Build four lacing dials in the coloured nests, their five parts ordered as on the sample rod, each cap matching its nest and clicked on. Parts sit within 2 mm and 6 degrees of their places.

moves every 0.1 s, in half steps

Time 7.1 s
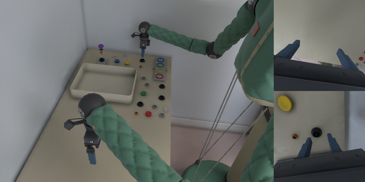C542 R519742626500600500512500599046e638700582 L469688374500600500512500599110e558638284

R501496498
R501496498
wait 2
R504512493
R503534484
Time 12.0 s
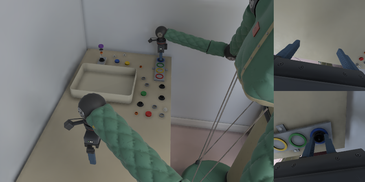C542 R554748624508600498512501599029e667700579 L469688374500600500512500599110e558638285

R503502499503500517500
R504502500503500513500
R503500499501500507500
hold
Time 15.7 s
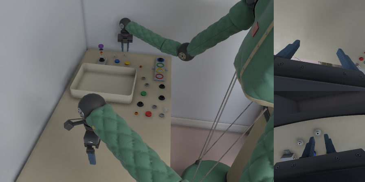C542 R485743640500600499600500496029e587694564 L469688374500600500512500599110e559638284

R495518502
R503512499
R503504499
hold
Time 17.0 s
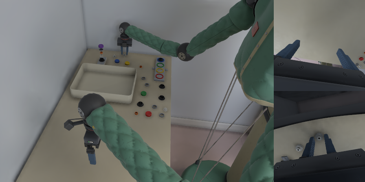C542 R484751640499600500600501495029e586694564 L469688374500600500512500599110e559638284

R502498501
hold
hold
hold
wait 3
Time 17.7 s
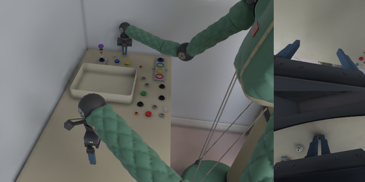C542 R484751641499600500600501495010e586694564 L469688374500600500512500599110e559638284

R503482499
R504466497500498500500
R513456497500488500500
R525450494500478500500
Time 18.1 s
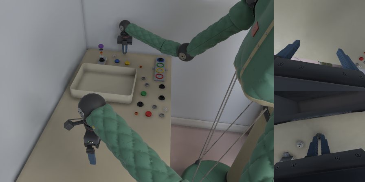C542 R485745640499600500600501499010e587694564 L469688374500600500512500599110e559638284

R543456490500470500500
R560466487500464500500
R568474484498462499500
R571482483498464499500
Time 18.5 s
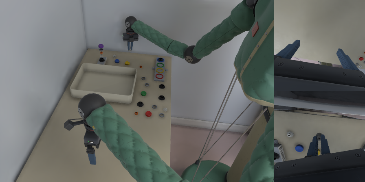C542 R496737638499600501597501524010e600700566 L469688374500600500512500599110e559638284

R573490482498462499500
R572492484500462500500
R571494483500462500500
R571496482498462499500
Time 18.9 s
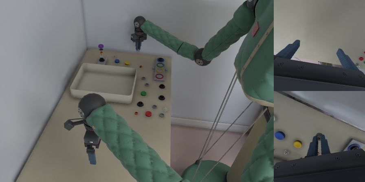C542 R512736634499600501586501551010e618705568 L469688374500600500512500599110e559638284

R571498482498464499500
R571498483500464500500
R572500484500462500500
R573500482498462499500
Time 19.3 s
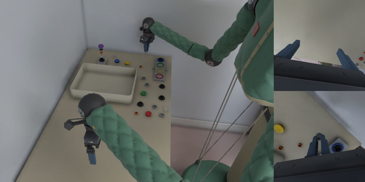C542 R527736630499600500568500573010e637706570 L469688374500600500512500599110e559638284

R573500482498462499500
R572500484500464500500
R568500484500462500500
R559500484500462500500
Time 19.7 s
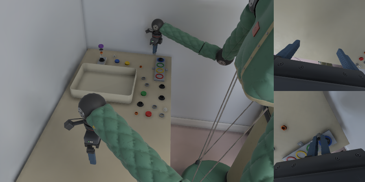C542 R543736627499600500544500590010e655705573 L469688374500600500512500599110e558638285

R553502488500464500500
R547506490498464499500
R536506491498468499500
R528508494500474500500
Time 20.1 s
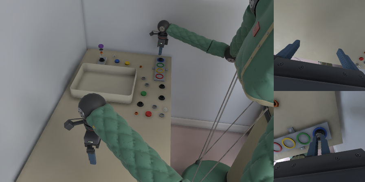C542 R553738625500600499519501598010e668701577 L469688374500600500512500599110e558638285

R515514496500484500500
R505518498
R503512499
hold
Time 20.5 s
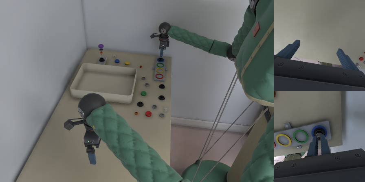C542 R554741624500600499511501599010e671700577 L469688374500600500512500599110e558638285

hold
hold
R501500498
R501504498
R503508499
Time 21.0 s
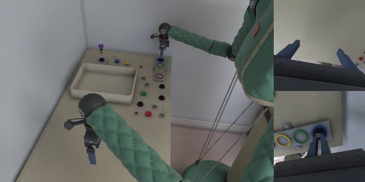C542 R554742624500600499512501599010e671701577 L469688374500600500512500599110e558638285

R502508501
R502508501
R501508498
R501510498
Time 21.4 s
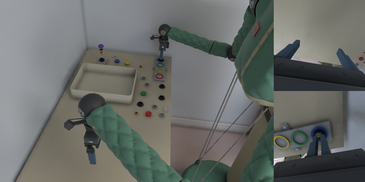C542 R554745624500600499512501599010e671701577 L469688374500600500512500599110e558638285

R503510499
R503508499
R503508499
R502508501
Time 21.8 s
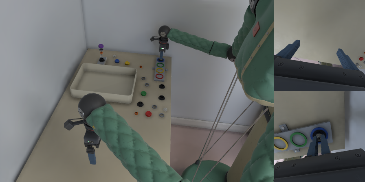C542 R555747624500600499512501599010e671701576 L469688374500600500512500599110e558638285

R502508501
R501506498
R503498499
hold
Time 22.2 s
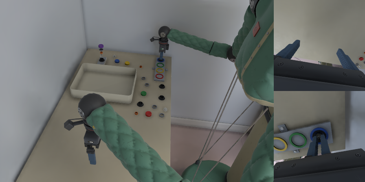C542 R555748624500600499512501599010e671701576 L469688374500600500512500599110e558638285

R500498500
hold
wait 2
R503498499500500500510
hold
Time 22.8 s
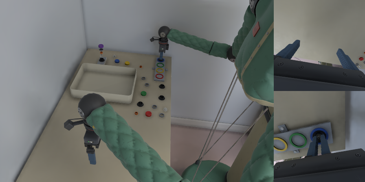C542 R554748624500600499512501599010e671701576 L469688374500600500512500599110e558638285

hold
hold
R502496501
R502480501
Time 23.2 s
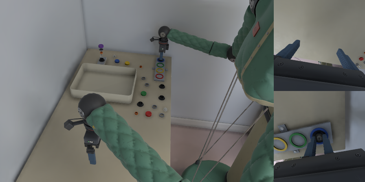C542 R554747624500600499512501599020e671701576 L469688374500600500512500599110e558638285

R501464498
R482464487
R457474474500500500516
R436484467
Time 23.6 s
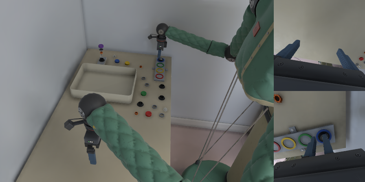C542 R548741620500600499512501599031e667701577 L469688374500600500512500599110e558638285

R425492459
R423494458
R424496456
R425498457
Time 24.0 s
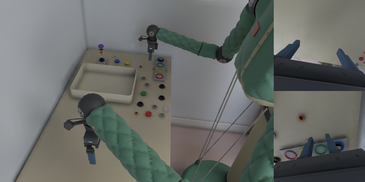C542 R531741611500600500512500599036e653703576 L469688374500600500512500599110e558638285

R425500457
R432504462e423510480
R442512469
R465518481
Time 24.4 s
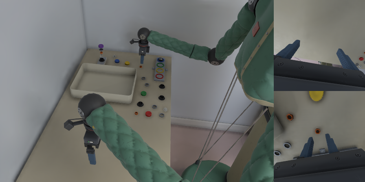C542 R517743603500600499512501599036e639706572 L469688374500600500512500599110e558638285

R490520493
R503514499
hold
hold
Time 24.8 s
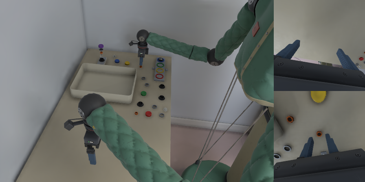C542 R516746603500600500512500599036e638706571 L469688374500600500512500599110e559638284

hold
hold
hold
hold
R504498502
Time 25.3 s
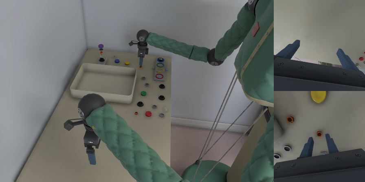C542 R516746603500600500512500599036e638706571 L469688374500600500512500599110e559638284

hold
hold
hold
R500518500
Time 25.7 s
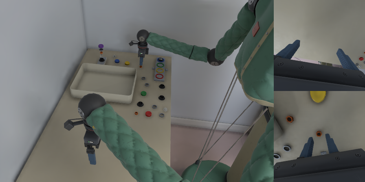C542 R516746603500600500512500599036e638706571 L469688374500600500512500599110e559638284

R501536498
R503534499
R502518501
R503508499
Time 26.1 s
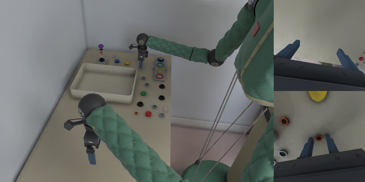C542 R516753603500600499512501599036e638707570 L469688374500600500512500599110e558638284

hold
hold
R502496501502500501471
hold
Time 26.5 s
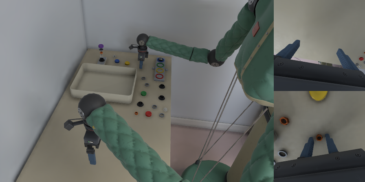C542 R516753603500600500512500599035e639707570 L469688374500600500512500599110e559638284

R502498501
hold
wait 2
R502484501
R504466502
